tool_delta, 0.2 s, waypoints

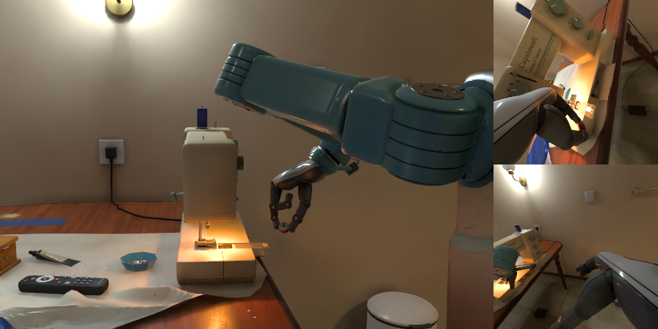R 454 86 890, -72 67 -16, -13 9 99, 96, tips 15 -12 123, 21 106 124, 4 106 125. L 79 251 890, -18 94 -28, 92 7 -38, 7, tips 15 -31 124, 15 -61 125, 7 -45 63. Camera 359, 0 14 99, 100 -1 0

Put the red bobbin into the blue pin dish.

R500500500500500500500 L463515510483515472493t501490497i502509497m500500500
